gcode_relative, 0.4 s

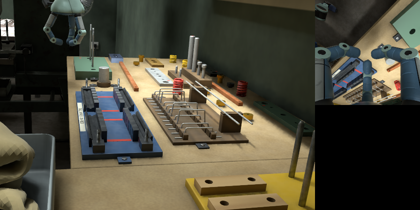R 438 79 127, 0 0 -100, 100 0 0, 21, tips 0 -23 133, 14 8 133, -14 8 133. Base. Camera 140 -1034 304, 46 84 -30, 88 -47 7

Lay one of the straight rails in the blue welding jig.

G91 G1 X0.1 Y0.5 Z1.0 A-0.2 B0.1 C-0.1 S12.4
M100 (thumb) 0.0 4.6 -1.9
M100 (index) -3.8 -2.0 -3.0
M100 (middle) 3.8 -2.0 -3.0
